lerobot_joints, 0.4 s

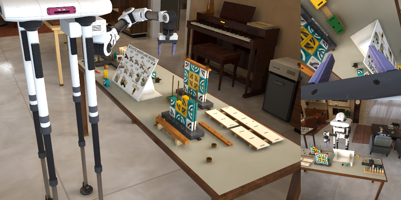R joints -39 109 73 118 68 103 27, 605 -133 334, 2 14 -99, -94 33 2, 73. Torso joints 682. Base. Camera -382 -1690 883, 45 79 -43, 87 -49 2
{"j1.pos": -39.1, "j2.pos": 108.8, "j3.pos": 73.2, "j4.pos": 118.1, "j5.pos": 68.0, "j6.pos": 102.9, "j7.pos": 26.8, "grip.pos": 67, "t1.pos": 682.1, "forward.pos": 0.0, "left.pos": 0.0, "turn_left.pos": 0.0}

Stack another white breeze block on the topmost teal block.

{"j1.pos": -55.3, "j2.pos": 109.2, "j3.pos": 74.3, "j4.pos": 116.2, "j5.pos": 69.4, "j6.pos": 103.4, "j7.pos": 34.1, "grip.pos": 67, "t1.pos": 682.5, "forward.pos": 0.0, "left.pos": 0.1, "turn_left.pos": 0.0}
